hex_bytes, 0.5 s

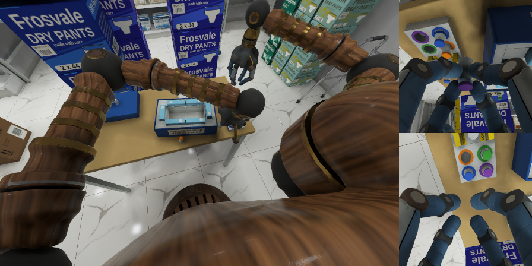R 206 482 609, 0 100 0, -73 0 69, 26, tips 0 -23 179, 23 0 179, 0 23 179, -23 0 179. L 138 530 398, -1 87 49, -71 34 -61, 19, tips 0 20 179, 20 0 178, 0 -19 179, -19 0 179. Base. Camera 674, 0 87 50, 100 0 0

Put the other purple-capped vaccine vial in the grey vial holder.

7737B882C800800800DD4800800800800800800800800800800800800AF74F0ACE800800800FAA8008008007FF80E805800800800800800800800800800
